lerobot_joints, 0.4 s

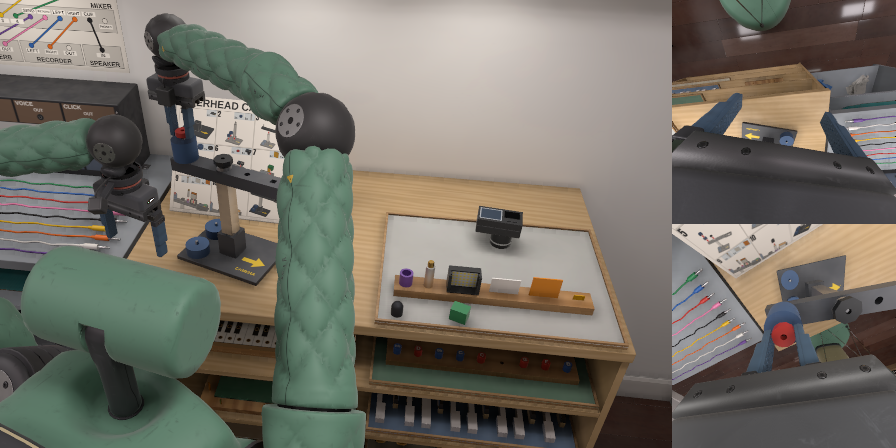R joints 134 -17 -111 60 -37 87 63, 671 400 310, 0 -1 -100, 6 -100 1, 29. L joints 139 72 -100 141 128 -101 72, 393 301 237, 0 0 -100, 0 100 0, 110. Torso joints 473. Base. Camera -276 -446 966, 72 36 -59, 45 -89 2
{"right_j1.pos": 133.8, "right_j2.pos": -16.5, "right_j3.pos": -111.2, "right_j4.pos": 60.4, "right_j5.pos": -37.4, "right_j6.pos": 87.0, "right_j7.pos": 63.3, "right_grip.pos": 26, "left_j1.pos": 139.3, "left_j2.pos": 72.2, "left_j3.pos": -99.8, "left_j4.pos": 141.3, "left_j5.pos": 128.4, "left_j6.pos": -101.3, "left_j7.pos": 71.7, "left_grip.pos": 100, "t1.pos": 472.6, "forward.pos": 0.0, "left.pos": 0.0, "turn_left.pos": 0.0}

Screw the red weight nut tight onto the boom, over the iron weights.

{"right_j1.pos": 134.5, "right_j2.pos": -16.7, "right_j3.pos": -112.1, "right_j4.pos": 60.7, "right_j5.pos": -36.5, "right_j6.pos": 86.1, "right_j7.pos": 108.5, "right_grip.pos": 0, "left_j1.pos": 139.3, "left_j2.pos": 72.1, "left_j3.pos": -99.8, "left_j4.pos": 141.3, "left_j5.pos": 128.5, "left_j6.pos": -101.3, "left_j7.pos": 71.7, "left_grip.pos": 100, "t1.pos": 471.9, "forward.pos": 0.0, "left.pos": 0.0, "turn_left.pos": 0.0}
